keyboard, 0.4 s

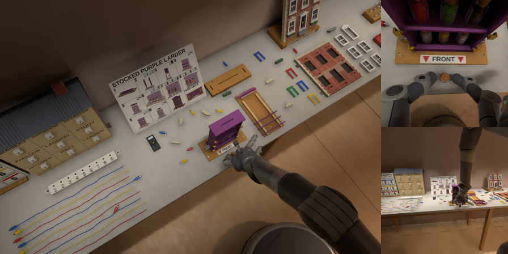R 207 1258 387, -20 86 48, 88 -6 47, 28, tips 0 -27 176, 30 124 157, 0 25 178, -30 124 157. Base. Camera 1300, 0 92 39, 100 0 0

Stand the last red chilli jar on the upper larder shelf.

> d2 f1 s2 i12 q1 j7 x1
